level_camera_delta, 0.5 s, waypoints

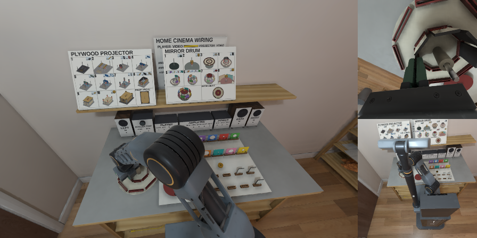R -242 630 341, -11 99 9, 63 0 77, 3. Base. Head -6 39. Camera 740, 0 63 78, 100 0 0

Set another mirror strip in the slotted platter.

R496507504491500489497 B500500500
